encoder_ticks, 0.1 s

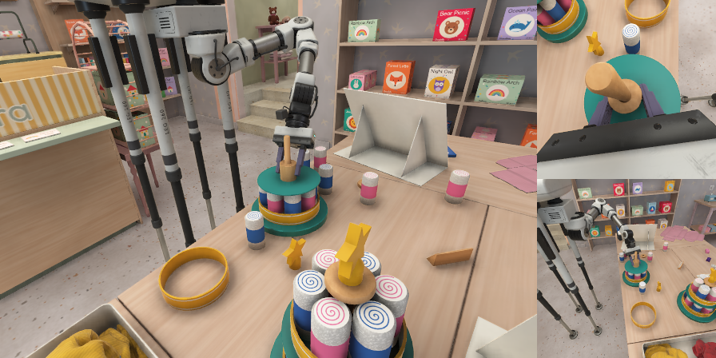R joints -72 104 110 136 79 29 24, 603 -78 906, 17 -60 -78, -96 -28 0, 46. Torso joints 675. Base. Camera 1026 -643 1274, -58 66 -49, 77 63 -6
1224,3234,3303,3591,2943,2377,2317,46,675,0,0,2048

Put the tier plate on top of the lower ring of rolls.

1224,3234,3303,3592,2944,2376,2316,61,675,0,0,2048
